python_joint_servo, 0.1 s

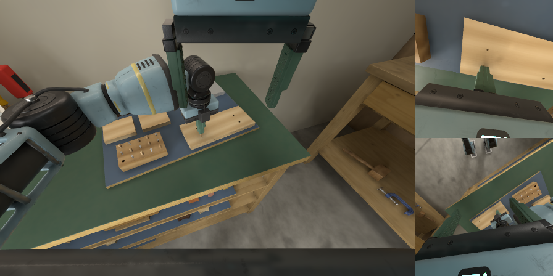R joints 151 18 -84 101 -54 99 -93, 363 -28 341, 0 0 -100, 0 100 0, 110. L joints 110 10 -85 72 83 -92 88, 565 23 62, 0 -1 -100, 44 -90 1, 0. Torso joints 414. Base. Head 0 50. Camera 186 0 466, 64 0 -77, 0 -100 0
right.servo_j([2.636, 0.319, -1.473, 1.765, -0.938, 1.719, -1.617])
right.gripper.move(0.110)
left.servo_j([1.914, 0.174, -1.480, 1.256, 1.450, -1.597, 1.531])
left.gripper.move(0.000)
torso.move(0.414)
base.move(0.000, 0.000, 0.000)
head.move(-0.001, 0.873)

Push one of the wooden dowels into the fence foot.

right.servo_j([2.634, 0.318, -1.475, 1.759, -0.940, 1.721, -1.622])
left.servo_j([1.889, 0.170, -1.492, 1.245, 1.434, -1.578, 1.524])
